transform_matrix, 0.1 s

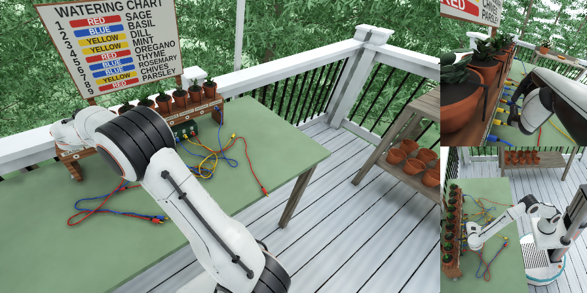R 734 40 123, 34 -24 -91, -13 -97 21, 0, tips 21 50 155, 26 77 158, 10 64 88, -14 62 79, -31 60 72. Base. Head -33 44. Camera 11 113 721, 61 -39 -69, -54 -84 0
matrix: 0.932 -0.134 0.336 0.734 -0.052 -0.969 -0.241 0.040 0.358 0.207 -0.911 0.123; gripper: 0.000; thumb: 0.021 0.050 0.155; index: 0.026 0.077 0.158; middle: 0.010 0.064 0.088; ring: -0.014 0.062 0.079; little: -0.031 0.060 0.072
base: 0.000 0.000 0.000
head: -0.571 0.766

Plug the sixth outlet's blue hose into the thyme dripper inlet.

matrix: 0.932 -0.134 0.336 0.734 -0.052 -0.969 -0.241 0.040 0.358 0.207 -0.910 0.124; thumb: 0.023 0.059 0.151; index: 0.028 0.067 0.152; middle: 0.010 0.064 0.089; ring: -0.015 0.061 0.079; little: -0.032 0.060 0.071
